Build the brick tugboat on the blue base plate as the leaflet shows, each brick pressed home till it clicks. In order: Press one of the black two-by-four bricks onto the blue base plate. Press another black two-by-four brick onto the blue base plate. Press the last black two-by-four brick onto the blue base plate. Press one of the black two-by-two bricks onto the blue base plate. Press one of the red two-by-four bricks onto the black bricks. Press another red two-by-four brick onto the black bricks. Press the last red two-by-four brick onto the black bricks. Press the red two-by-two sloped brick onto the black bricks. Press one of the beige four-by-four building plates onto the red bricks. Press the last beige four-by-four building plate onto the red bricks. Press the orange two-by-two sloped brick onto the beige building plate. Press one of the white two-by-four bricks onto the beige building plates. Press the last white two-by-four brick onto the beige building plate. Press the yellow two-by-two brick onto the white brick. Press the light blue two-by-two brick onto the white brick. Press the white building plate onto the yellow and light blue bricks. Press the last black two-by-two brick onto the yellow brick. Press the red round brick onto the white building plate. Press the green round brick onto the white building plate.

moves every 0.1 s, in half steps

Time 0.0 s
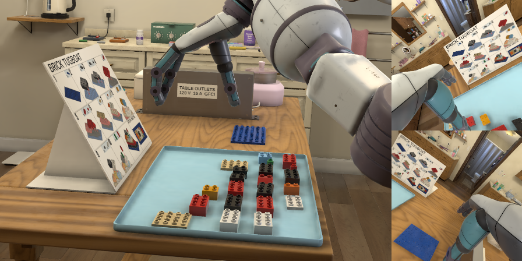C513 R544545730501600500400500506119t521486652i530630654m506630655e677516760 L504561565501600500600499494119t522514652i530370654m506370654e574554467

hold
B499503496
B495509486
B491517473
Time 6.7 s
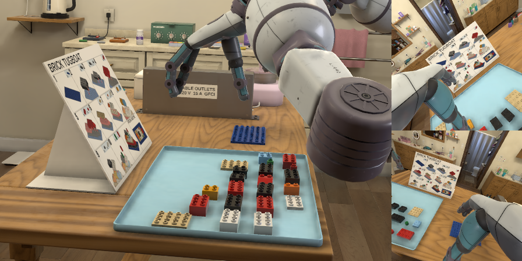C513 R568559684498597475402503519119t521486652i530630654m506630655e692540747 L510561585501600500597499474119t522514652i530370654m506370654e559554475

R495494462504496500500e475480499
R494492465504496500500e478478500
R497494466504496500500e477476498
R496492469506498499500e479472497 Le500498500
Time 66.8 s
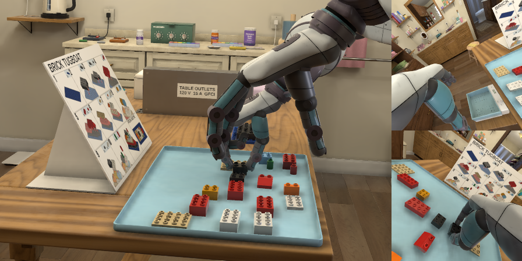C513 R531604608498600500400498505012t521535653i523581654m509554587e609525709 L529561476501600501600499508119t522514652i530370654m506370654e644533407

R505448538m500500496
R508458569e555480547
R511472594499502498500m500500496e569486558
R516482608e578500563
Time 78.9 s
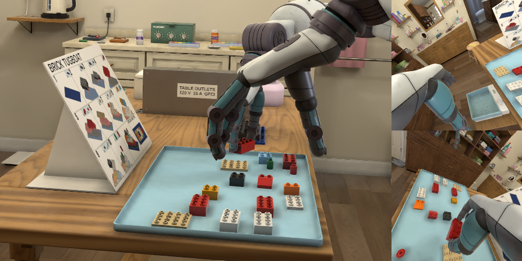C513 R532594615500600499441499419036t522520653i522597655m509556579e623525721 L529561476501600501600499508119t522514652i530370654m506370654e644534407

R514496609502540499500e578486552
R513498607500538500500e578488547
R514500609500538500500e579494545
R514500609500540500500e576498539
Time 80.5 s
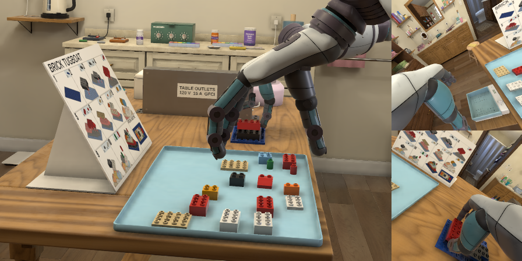C513 R543600697499600499401499510036t522520653i522597655m509556579e673529744 L529561476501600501600499508119t522514652i530370654m506370654e644533407

hold
R500500500
hold
R501502502
R501504502501500502500
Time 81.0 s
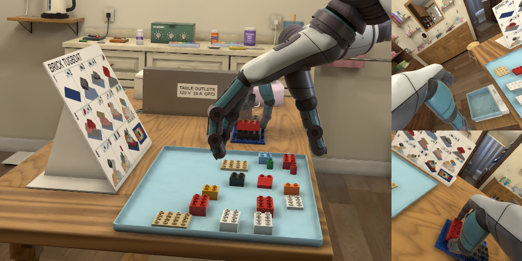C513 R543601697499600499401499510036t522520653i522597655m509556579e673529744 L529561476501600501600499508119t522514652i530370654m506370654e644534407

R501506502
R501508502
R500506500
R500506500
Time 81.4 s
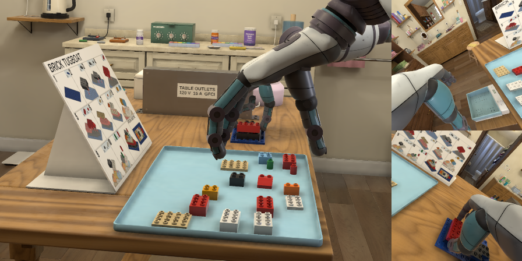C513 R543602697498600500401498510036t522520653i522597655m509556579e673530744 L529561476501600501600499508119t522514652i530370654m506370654e644534407

hold
Rt502531493
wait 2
R500510500
R500518500
R500524500
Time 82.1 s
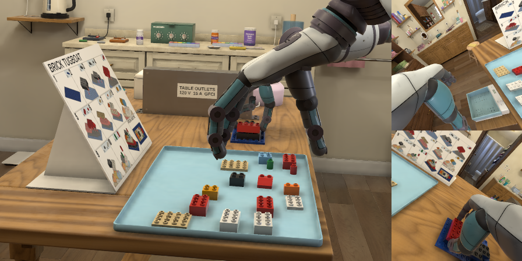C513 R543602697497600500401497510036t521520653i522597654m509556579e673530744 L529561476500600501600499508119t522514652i530370654m506370654e644534407

R498530501
R498536501500500500500
R500536500
R501536502500500496500
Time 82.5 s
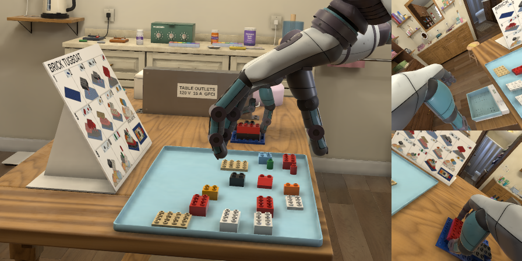C513 R543604697496600500401496511036t521520653i521597654m509556579e673531744 L530561476500600501600500508119t522514652i530370654m506370654e644534407

R499532503499500489500
hold
hold
hold
R501518502t502524496i503477496
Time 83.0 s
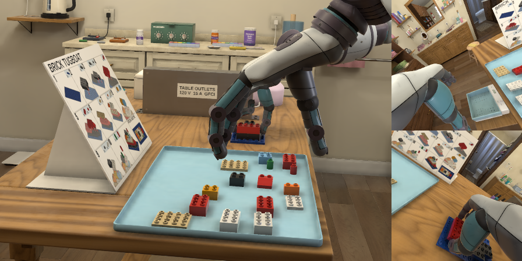C513 R542605697500600500401500511036t521519653i522597654m509556579e671531744 L529561475500600501600500508119t522514652i530370654m506370654e644534407

R501512502t501508499i501492499
R500506500t500499500i500500501
R500502500i500501500
R500500500
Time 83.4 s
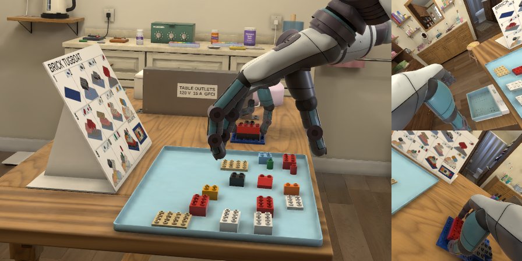C513 R543605697501600500401501511039t521517653i521599655m509556579e671531744 L529561476501600501600499508119t522514652i530370654m506370654e644534407

R500496500t500499500i500500499
R500484500t500498500i500502500e504488500
R501470497500498500500t500493500i500506500m500499504
R499458479500492500500t500494500i500506500m500499508
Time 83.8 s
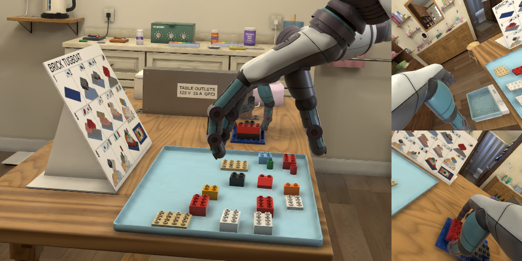C513 R543601697501600500401501510043t521515653i521602654m509555580e672529744 L529561476501600501600499508119t522514652i530370654m506370654e644533407

R499458456500484500500t500497500i500503500m500498509
R498466426500476500500m500500508
R497478404500470500500i500499500m500500506e464478488
R497486395500466500500e456478486
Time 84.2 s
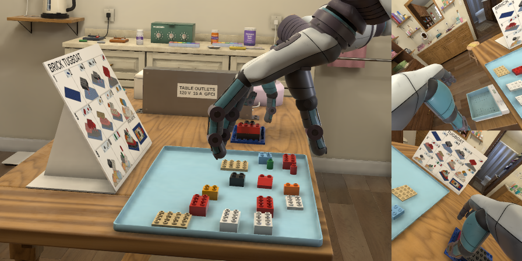C513 R542594682501600500400501493047t521511653i521605654m509554591e667526742 L529561476501600501600499508119t522514652i530370654m506370654e644533407

R498490393500466500500e450486484
R500494392499468498500e448488483
R498494393497468499500e443484478
R497496391498466501500e443490478
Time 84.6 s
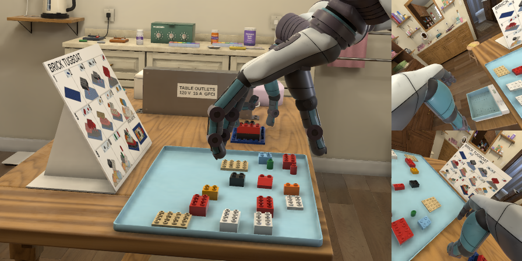C513 R542592659501600501405501469047t521512653i521604654m509554592e655522738 L529561476501600501600499508119t522514652i530370654m506370654e644533407

R497498391498466501500e439490474
R498500393498468501500e434490467
R498500393498468501500e433494465
R498502393497466499500e431494462
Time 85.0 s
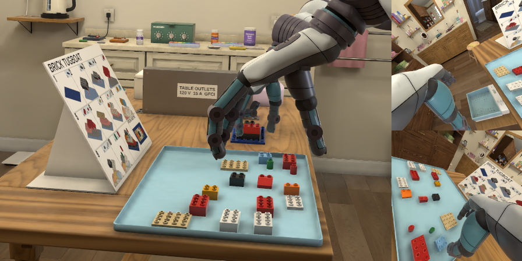C513 R541592635500600501416500446047t521512653i521604654m509554592e641520731 L529561476501600501600499508119t522514652i530370654m506370654e644533408

R498502393497466499500
R496502393498468501500
R498504393498468501500e428504450
R498504393498466501500e428504446
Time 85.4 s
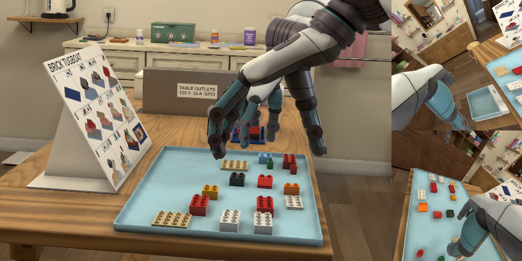C513 R541593611501600500432501426047t521512653i521604654m509554592e625520721 L529561476501600500600499508119t522514652i530370654m506370654e644533407

R498502393498466501500e428506441
R498508393498468501500e428512437
R496508393498468501500e428518432
R498510393498468501500e432522431
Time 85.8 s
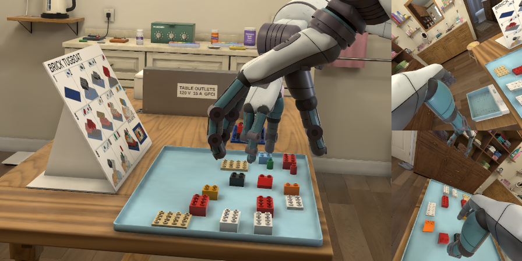C513 R540594587500600500453500412047t521512653i521604654m509554592e609522707 L529561476501600501600499508119t522514652i530370654m506370654e644534408

R498510393498468501500e434524427
R499510394498468501500e437528424
R500516396500468500500e441534422
R497516409498472501500e449532425
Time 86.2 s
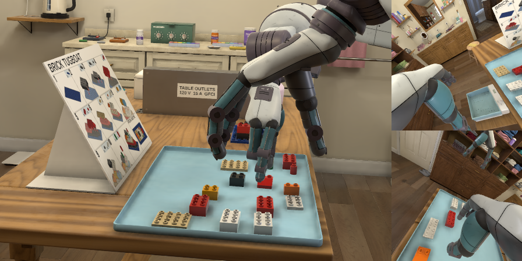C513 R540596564500600500476500403047t521512653i521604654m509554592e594528690 L529561476501600500600499508119t522514652i530370654m506370654e644533407

R497518424498476501500
R499522447498482501500
R499518470498488501500
R500512487500494500500
